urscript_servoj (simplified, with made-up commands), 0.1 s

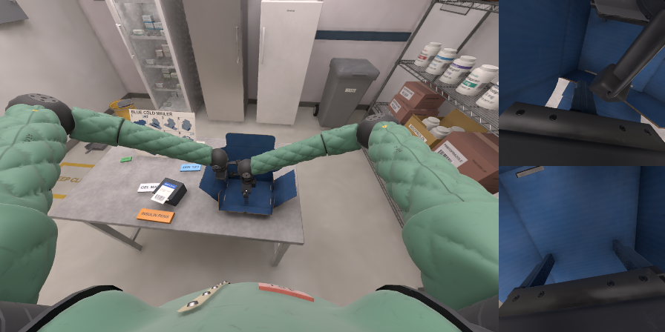R joints 78 22 -118 101 70 -61 2, 636 11 15, 0 0 -100, 100 -9 0, 110. L joints 88 37 -124 112 51 -56 -3, 698 131 97, 31 -3 -95, -95 9 -32, 0. Torso joints 857. Base. Head 0 49. Camera 140 2 813, 66 0 -76, 0 -100 0
right: servoj([1.3575, 0.3892, -2.0610, 1.7605, 1.2216, -1.0657, 0.0349])
right: rq_move(0)
left: servoj([1.5287, 0.6504, -2.1557, 1.9584, 0.8919, -0.9758, -0.0510])
left: rq_move(255)
set_torso([0.857])
set_base([0.000, 0.000, 0.0000])
set_head([-0.0011, 0.8488])

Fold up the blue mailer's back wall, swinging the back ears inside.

right: servoj([1.3472, 0.3866, -2.0653, 1.7486, 1.2142, -1.0567, 0.0327])
left: servoj([1.5108, 0.6515, -2.1588, 1.9670, 0.8572, -0.9821, -0.0292])
set_base([0.000, 0.000, 0.0006])
set_head([0.0016, 0.8487])
